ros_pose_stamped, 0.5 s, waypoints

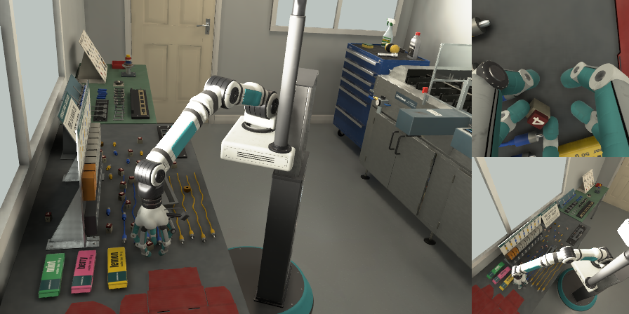R 232 694 23, -7 3 -100, 70 71 -3, 49, tips 0 -32 146, 30 -10 147, 19 26 147, -19 27 147, -30 -10 147. Base. Camera -221 1751 883, 19 -89 -42, -97 -24 8
pose: {position: {x: 0.2317, y: 0.6941, z: 0.0233}, orientation: {x: -0.381, y: -0.924, z: -0.001, w: 0.037}}
gripper: {position: 0.0485}
thumb: {thumb_x: 0.0000, thumb_y: -0.0321, thumb_z: 0.1465}
index: {index_x: 0.0301, index_y: -0.0099, index_z: 0.1469}
middle: {middle_x: 0.0188, middle_y: 0.0262, middle_z: 0.1466}
ring: {ring_x: -0.0187, ring_y: 0.0266, ring_z: 0.1469}
little: {little_x: -0.0302, little_y: -0.0104, little_z: 0.1469}
base: {forward: 0.0000, left: 0.0000, turn_left: 0.000}

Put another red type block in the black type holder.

pose: {position: {x: 0.2461, y: 0.6463, z: 0.0797}, orientation: {x: -0.399, y: -0.916, z: -0.002, w: 0.034}}
gripper: {position: 0.0477}
thumb: {thumb_x: 0.0000, thumb_y: -0.0315, thumb_z: 0.1462}
index: {index_x: 0.0298, index_y: -0.0096, index_z: 0.1461}
middle: {middle_x: 0.0184, middle_y: 0.0260, middle_z: 0.1464}
ring: {ring_x: -0.0187, ring_y: 0.0246, ring_z: 0.1469}
little: {little_x: -0.0295, little_y: -0.0097, little_z: 0.1463}
base: {forward: -0.0001, left: 0.0002, turn_left: 0.000}
